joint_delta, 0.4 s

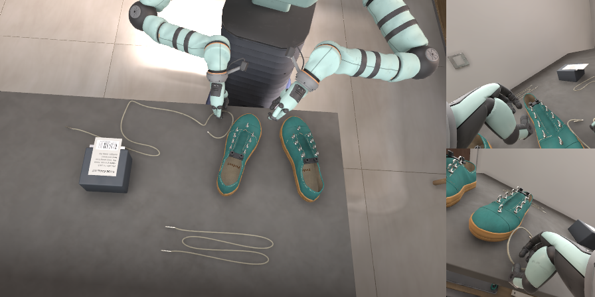R joints 50 39 -55 119 51 -95 114, 473 -42 9, 1 31 -95, 100 -5 0, 7, tips 15 25 90, 15 53 92, 5 37 62. L joints 63 62 -48 126 58 -71 105, 526 92 171, 21 -46 -86, -97 4 -26, 7, tips 14 -26 91, 15 -53 92, 6 -37 62. Torso joints 211. Base. Camera 1020 50 1014, -39 -5 -92, -28 96 6

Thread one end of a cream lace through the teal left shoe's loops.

R490497493490479518492500t500500500i501501500m500500500 L500500500500500500500501t500500500i500500500m500500499 B500500500
